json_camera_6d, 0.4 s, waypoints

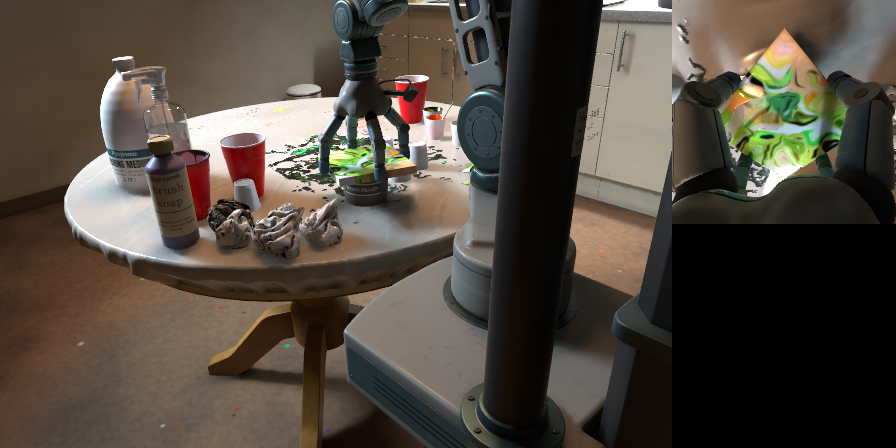R 58 -127 1056, 7 89 44, -96 18 -22, 146, tips 0 -82 157, 83 0 158, 0 83 157, -83 0 158. Camera 446, -7 -89 -45
{"arm": {"position": [0.058, -0.127, 1.056], "rotation": [0.279, 0.410, -0.868, -0.958, 0.185, -0.221], "gripper": 0.146, "thumb": [0.000, -0.082, 0.157], "index": [0.083, 0.000, 0.158], "middle": [0.000, 0.083, 0.157], "ring": [-0.083, 0.000, 0.158]}}

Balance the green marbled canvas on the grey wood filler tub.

{"arm": {"position": [0.058, -0.125, 1.056], "rotation": [0.279, 0.412, -0.868, -0.958, 0.184, -0.221], "gripper": 0.131, "thumb": [0.000, -0.056, 0.160], "index": [0.045, 0.000, 0.159], "middle": [0.000, 0.045, 0.159], "ring": [-0.045, 0.000, 0.159]}}
